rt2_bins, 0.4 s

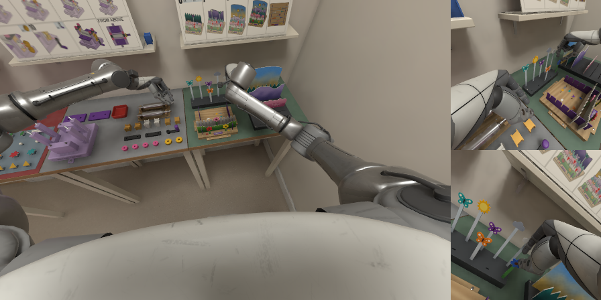R 796 -96 126, 35 3 -94, 93 9 35, 4, tips 16 36 134, 17 65 135, 7 47 80, -11 43 71. L 693 191 136, -25 -47 -85, -94 33 9, 3, tips 16 -37 134, 17 -65 136, 7 -47 80, -11 -43 71. Base. Camera 124 -6 619, 50 -5 -86, -11 -99 0

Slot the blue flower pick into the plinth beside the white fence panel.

0 127 127 113 128 128 128 246 128 128 128 128 128 128 128 128 128 128 128 128 128 128 128 128 128 128 247 128 128 128 128 128 128 128 128 128 128 128 128 128 128 128
